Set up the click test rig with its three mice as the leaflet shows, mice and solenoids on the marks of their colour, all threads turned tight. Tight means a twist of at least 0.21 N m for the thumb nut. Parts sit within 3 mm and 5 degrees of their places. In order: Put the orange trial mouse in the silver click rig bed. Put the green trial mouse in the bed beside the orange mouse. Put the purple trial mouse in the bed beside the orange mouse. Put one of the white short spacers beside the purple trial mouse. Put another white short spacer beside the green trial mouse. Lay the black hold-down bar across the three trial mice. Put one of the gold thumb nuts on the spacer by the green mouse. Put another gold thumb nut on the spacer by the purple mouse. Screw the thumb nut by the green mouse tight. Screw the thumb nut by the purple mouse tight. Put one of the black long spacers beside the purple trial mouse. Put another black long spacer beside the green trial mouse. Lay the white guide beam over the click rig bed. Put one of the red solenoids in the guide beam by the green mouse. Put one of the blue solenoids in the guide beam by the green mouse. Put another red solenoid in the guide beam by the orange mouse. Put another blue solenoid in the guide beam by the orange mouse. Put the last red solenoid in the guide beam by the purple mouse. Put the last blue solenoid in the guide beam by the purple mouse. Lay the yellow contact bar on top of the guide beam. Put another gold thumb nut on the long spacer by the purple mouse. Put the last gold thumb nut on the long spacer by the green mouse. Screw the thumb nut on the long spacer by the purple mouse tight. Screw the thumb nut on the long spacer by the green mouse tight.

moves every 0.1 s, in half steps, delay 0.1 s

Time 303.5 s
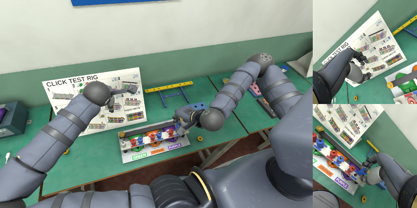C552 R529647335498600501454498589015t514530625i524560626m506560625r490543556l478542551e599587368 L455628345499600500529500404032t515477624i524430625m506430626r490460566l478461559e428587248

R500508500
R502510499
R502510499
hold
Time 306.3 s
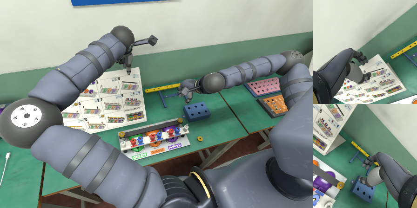C552 R537639371498600500460500592031t514524625i524570626m506570625r490540564l478540557e625584369 L471609385500600499529500404032t515477624i524430625m506430626r490460566l478461559e442564286

R525470616502504499500r500500502 L543488611e572492597
R524470615502506499500l501500501 L541490612e578502596
R523470613 L540494610e584516595
R524472610500504500500l500499501 L537502605e590528589
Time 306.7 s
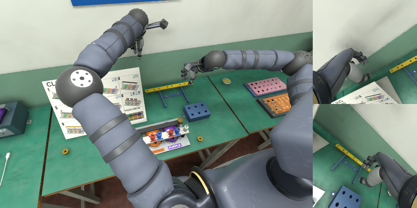C552 R543632399499600500463500593031t514524625i524570626m506570625r490540566l479540559e634584368 L482606412500600499529499404030t515477624i524429625m506434625r490460566l478461559e462563313

R525474607500506500500l500499501 L535512604e599540585
R522480618500506500500 L533536610i500499500m501478504e600552582
R497522515497500499500 L499518528496500500500t500496500i501494501m501474507 B500500500
L499518528497500499500i501497501m503474506
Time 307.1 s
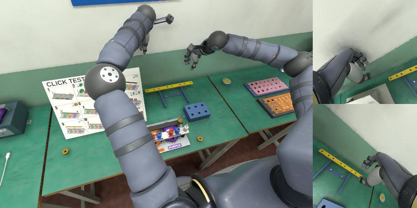C552 R547625415499600501466499594032t514524625i524570626m506570625r490540566l478539560e633583368 L485606417500600503533503406017t515477624i523436625m505453619r490460566l478461559e470566319

Li501496501m503470507
R497508511 Li501497501m504467506
Lm504464505
Lm505461504
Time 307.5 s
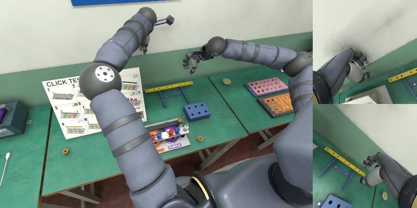C552 R545628407500600501464499593032t515524625i524570626m506570625r490540566l478539560e633584368 L485606416500600506535505407018t515473624i524432626m505447622r490460566l478461559e467564316

L496514530i500501499
L496514530i500502499
L495512528m506466503
hold
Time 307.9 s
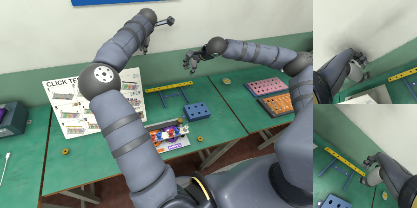C552 R545628407500600501464499593032t515524625i524570626m506570625r490540566l478539560e633584368 L485606415501600506536505407020t515473624i524433625m505442624r490460566l478461559e467564316

L495510528m507469501
L495510528m507470501
L496510525
hold
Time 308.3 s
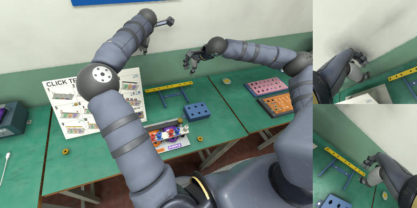C552 R545628407500600500464499593032t515524625i524570626m506570625r490540566l478539560e633584368 L485607415500600506536505407022t515473624i524434625m506439624r490460566l478461559e466564315

L497508524
R504518520 L504510520
R512532530 L523516504489508501500m505474501
R523548542498502501500 L544530492t500504500i500496500m505472499
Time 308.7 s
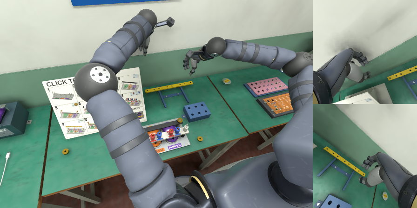C552 R545629408500600500464500593032t515524625i524570626m506570625r490540566l478539560e634584368 L486607414501600505535505407025t515473624i524434625m507431625r490460566l478461559e465564315

R534562550 L554554486489508501500m504481498e505500504
R539570549498504501500 L551576485491508500500m502491498e506512511
R537570546e513530499 L535592490493506499500m497507500e503528519
R531570544500504500500 L521600497496504500500m495517501e504538523
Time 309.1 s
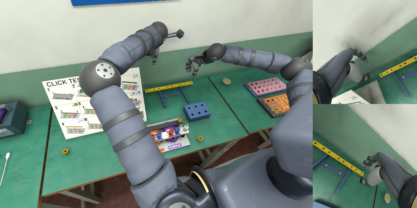C552 R553643419499600499467501594032t515524625i524570626m506570625r490540566l478539560e638591368 L497620412500600500531500405042t515476624i524430625m512408624r490460566l478461559e466564316

R531572544 L508608502496504500500m495519501e504542523
R531576544500504500500 L504610503
R529570541500504500500 L496608502498504501500m499506500
R525560532502504499500 L495606503498504501500
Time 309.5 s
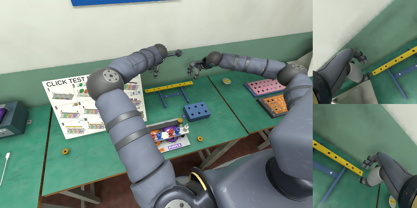C552 R560661429499600498469502595032t515524625i524570626m506570625r490540566l478539560e639600368 L499646412500600498528498404033t515477624i524430625m506429625r490460566l478461559e466576321

R516544521 L489602506497502499500m500501500e506552519
R506528511 L489588506497502499500e509542516
R503512505 L491564505498502501500
L494540506
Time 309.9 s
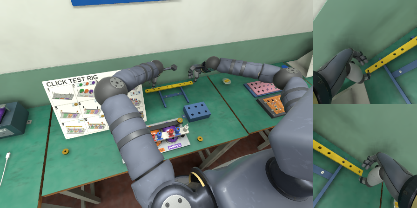C552 R563668432500600499470501595032t515524625i524570626m506570625r490540566l478539560e638603368 L497665413500600495527496404032t515477624i524430625m506429625r490460566l478461559e468586325

L496516502
hold
hold
hold
L500500500
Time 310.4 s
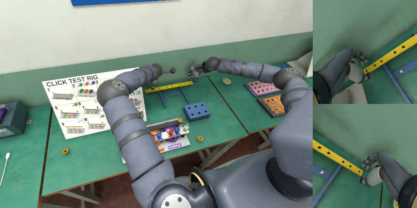C552 R563667432500600499470501595032t515524625i524570626m506570625r490540566l478539560e638603368 L496667413499600496527496404032t515477624i524430625m506429625r490460566l478461559e468587325

hold
R501500497
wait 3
R493520508 L497522504504498500500
R491540516502502499500t500505500i500494500m500496500 L495544507509496500500t500497500i500504500m500504500
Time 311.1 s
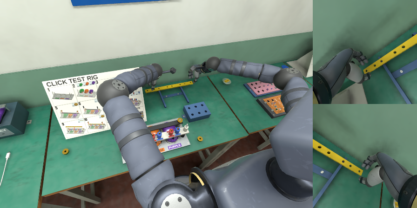C552 R563668432500600499470501595032t515524625i524570626m506570625r490540566l478539560e638604368 L496667413499600496527496404032t515477624i524430625m506429625r490460566l478461559e468588325

R493548513t500506500i500493500m500495500 L495550507506496499500t500496500m500505500
R497542506i500493500m500495500e487516501 L497540504i500504500m500505500
R500524500t500505500i500493500m500495500e494506501 L502522499t500497500i500504500m500505500
Rt501500500i500498499m500495500 L501506497t500497500i500504500m500505500
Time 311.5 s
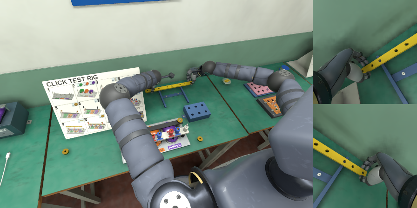C552 R561677435500600500471501596022t515528625i524564626m506565625r490540566l478539560e634608369 L496677415500600500529500404024t515473624i524434625m506435625r490460566l478461559e469594326

Rt501502500i500496499m500499500 Lt500497500i500504500m500502500
R500500500t501511497i499493498m500497498r500500499l500500499 Lt500501500i500505500m500499500
Rt501521494i498489497m500494497r500500497l501500497 Lt500496499i499502500m500503499
Rt502526491i498487496m500490496 L500500500t501486496i499505498m500507497r500499498l501500498
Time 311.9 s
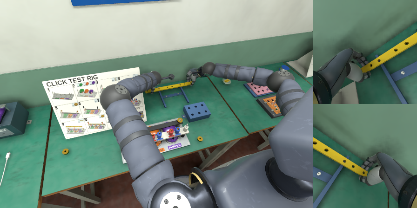C552 R561677435500600500471500596020t515528625i524562626m506563625r490540566l478539559e635608369 L496677414500600500529500404022t515474625i524437626m506436626r490460566l478461559e469594326

Ri498486495r500500497l501501497 Lt502477493i498508497m500511496r500500497
Ri498485495m499490496r500500497l501501497 Lt502477492i498510496m499511495r500500497l501499497
R500496500r500500497 L500496500r500500497
R502478495r500500497l500500498 L503476496t502478493m499512495r500500497l501500498e498478496
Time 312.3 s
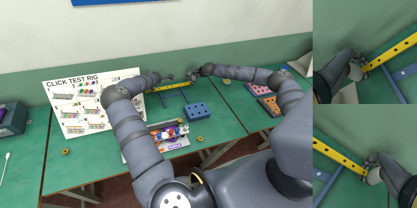C552 R561677435500600500471500596018t515529624i524562626m506563625r490540562l479540555e635608369 L496677414500600500529500404018t515471624i523437625m506438625r490460563l479460557e469594326

R506454490r500500497l500500498 L504454491r500500497l500500498
R511432483 L510432481r500500497l500500498
R516420475r500501498l500501498 L515420473
R519418472 L517418472i499510497r500499497l500499498e486444478
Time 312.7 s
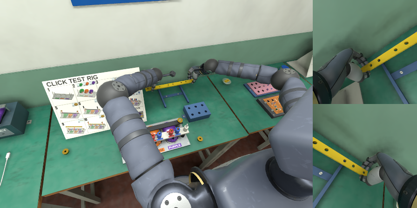C552 R563666432500600500471500596018t515529625i524562626m506563625r490540559l479540553e640602368 L497667412500600500529500404018t515471624i523438625m506438625r490460559l479460554e466585323

R518426474 L518426474e492448482
R514444481r500501499l500501499 L514444481e493462483
R508462486 L508462486500500500500r500499499l500499498e496474489
R505482493 L505482493
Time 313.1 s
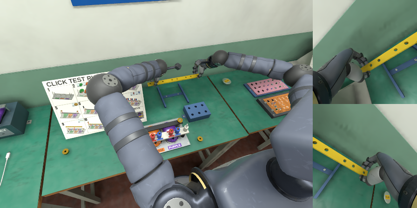C552 R566653427500600500471500596018t515529625i524562626m506563625r490541558l478541552e645596366 L500653407500600500529500404018t515471624i524438625m506438625r490459557l478459552e464577320

Rr499501499
Lr499499499
hold
Rr500502499 B498500500
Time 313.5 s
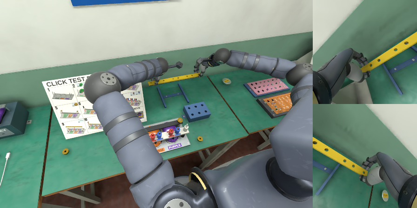C552 R567651426500600500471500596018t515529625i524562626m506563625r490542556l478542551e646595366 L501651406500600500529500404018t515471624i524438625m506438625r490458556l478458551e464576320

B490500500
L499498498 B475500500
B461500500
B457500501
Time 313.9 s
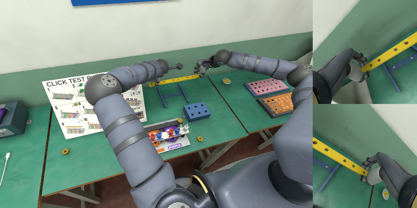C552 R568652421500600499471501596018t515529625i524562626m506563625r490543556l478542551e649595357 L502652401500600499529499404018t515471624i524438625m506438625r489458556l478458551e467576310

B462500501
B475500500
hold
hold
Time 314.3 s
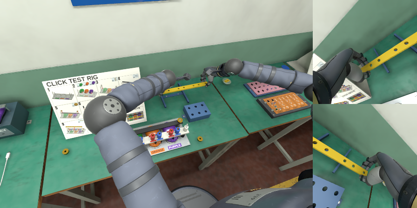C552 R573649405500600501471499596018t515529625i524562626m506563625r490543556l478542551e652595346 L507649384500600501529501404018t515471624i524438625m506438625r489458556l478458551e470575299

hold
hold
hold
hold
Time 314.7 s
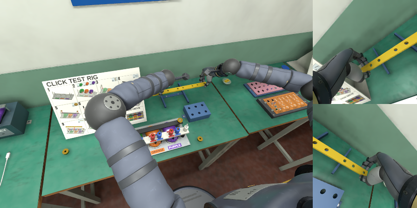C552 R573651407500600500471500596018t515529625i524562626m506563625r490543556l478542551e652595346 L507651387500600500529500404018t515471624i524438625m506438625r489458556l478458551e470576300

hold
hold
hold
hold
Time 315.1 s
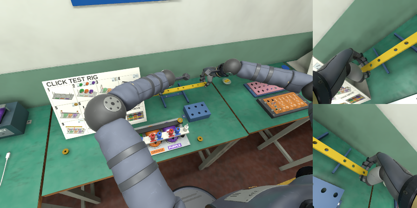C552 R573651407500600500471500596018t515529625i524562626m506563625r490543556l478542551e652595346 L507651387500600500529500404018t515471624i524438625m506438625r489458556l478458551e470576300

R490484478 L490484478
R478474455 L478474455
R465470428 L465470428
R455470406 L455472406e438470425
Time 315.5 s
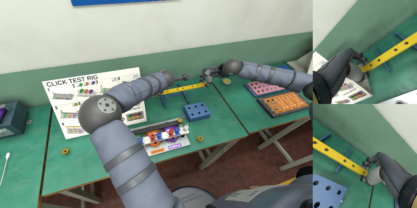C552 R571649403500600500471500596018t515529625i524562626m506563625r490543556l478542551e652594346 L505648383500600500529500404018t515471624i524438625m506438625r489458556l478458551e467573296

R452474396 L450476397e434474413
R451478395 L451480395500500500500e434484406
R450480397500500500500 L451482395e431508399
R449482396 L450482393500500500500e431528392
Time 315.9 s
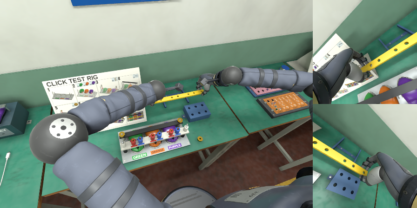C552 R559642379500600501471499596018t515529625i524562626m506563625r490543556l478542551e646590348 L493643359500600501529501404018t515471624i524438625m506438625r489458556l478458551e449569273

R449482396500498500500 L448482394e441528384
R448484394 L448484394500500500500e450540379
R451488395 L451488395e456558374
R450496397502500499500 L452496396
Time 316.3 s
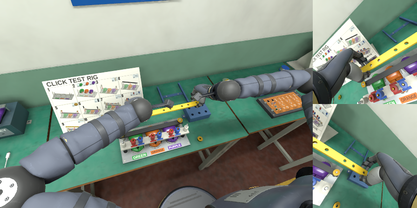C552 R549639359499600501471499596018t515529625i524562626m506563625r490543556l478542551e637587349 L484639339500600502529502404018t515471624i524438625m506438625r489458556l478458551e439575253

R457510410e417490502 L456512408
R464524426 L463526425500500500500
R480532456 L479534454
R493534483 L492534482
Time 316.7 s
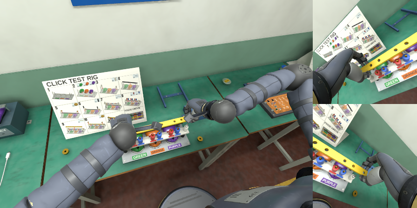C552 R539642338500600503471498596018t515529625i524562626m506563625r490543556l478542551e618586350 L473642318500600503529503404018t515471624i524438625m506438625r489458556l478458551e434591226

R502522499 L501520497
L501506502
R500500500 L500500500t501478493r500499500
hold
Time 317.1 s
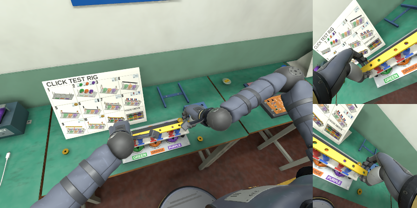C552 R539646337500600502471498596018t515529625i524562626m506563625r490543556l478542551e617588350 L473646317500600502529502404018t515471624i524438625m506438625r489458556l478458551e434592225

hold
hold
hold
R501500502
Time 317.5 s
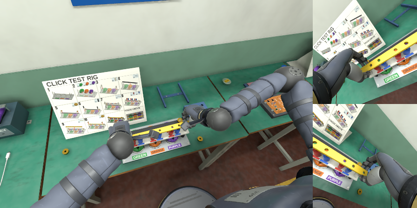C552 R539646337500600502471498596018t515529625i524562626m506563625r490543556l478542551e617588350 L473646317500600502529502404018t515471624i524438625m506438625r490457556l478458551e434592225

hold
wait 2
R503502501 L501500502
R503506501 L500502504
R501510502498500501500 L498504505498502501500
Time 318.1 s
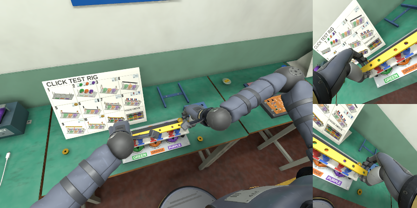C552 R539646338500600502471498596018t515529625i524562626m506563625r490543556l478542551e617589350 L473646317500600502529502404018t515471624i524437625m506438625r490457556l478458551e434592226

R501510502 L500508504
R501510502 L501510502
R502510499 L500510500
R502510499 L501510497
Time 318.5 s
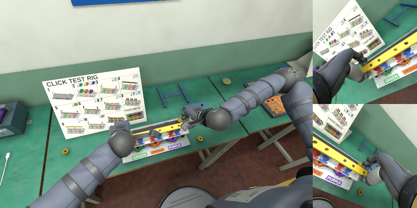C552 R539648338499600501471499596018t515529625i524562626m506563625r490543556l478542551e618590351 L473648318499600502528502404018t515471624i524437625m506438625r490457556l478458551e434592227

R500510500 L501512497
R500510500 L500512500
R500510500 L500510500
R502510499 L500510500
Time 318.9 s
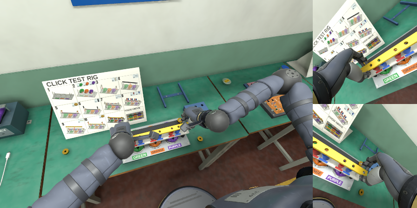C552 R539651338499600501471499596018t515529625i524562626m506563625r490543556l478542551e618592351 L473651318499600501528502404018t515471624i524437625m506438625r490457556l478458551e434592227

R502510499 L500512500
R500510500 L500512500e499510503
R500510500 L500510500
R500510500i497484495m500490496 L499510498
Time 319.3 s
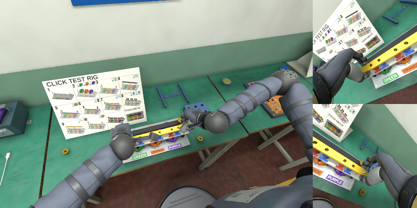C552 R539653338499600501471499596018t515529625i524562626m506563625r490543556l478542551e617593351 L473653318499600501528501404018t515471624i524437625m506438625r490457556l478458551e434594228

hold
hold
hold
Rt501523492i497485494m500491496 Lt501480494m500511496
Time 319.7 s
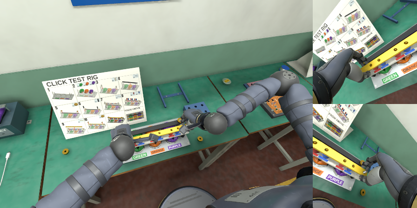C552 R539654338499600501471498596018t515529625i524562626m507563625r490543556l478542551e617593351 L473654318499600502528502404019t515471624i524437625m506438625r490457556l478458551e434594227

Rt500511497i498493498m500496498 Lt500490497i499505498m500505498
R502496499t500499500i500501500m499500500 L500494500t500500499i500499500m499500500
R502476499t500499500i501502500m500502500e501478497 L500476500t500501500i500498500m500498500
R504456500500498500500t500498500i500503500m500503500 L497456499500502500500t500502500i500497500m500497500
R517448498500490500500t500497500i500503500m500504500 L478452498500510500500t500503500i500496500m500496500
R536454494500482500500t500499500m500502500 L455460497500516500500m500496500r500501502l500501501
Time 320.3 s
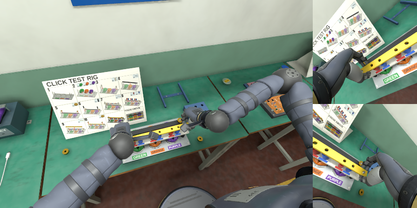C552 R539648338499600501469499595024t515527625i524565626m506566625r490543556l478542551e620588351 L472648318499600502527502404024t515474624i524435625m506435625r490457556l478458551e434594224

R560484490500474500500t500493500i500509499m500508500r500500503l500500503 L425478496500524500500t500506500i500493500m500493500r500503503l500502504
R580518488499470498500t500495500m500506500r500499504l500499503 L400496493500530500500r500502506l501503504
R580556488497466499500i500505499r500497507l501498506 L384512493500532500500m500496500r500500504l501501505
R566580491497464499500r500498504l500499503e602548482 L380520493498534501500r500500503
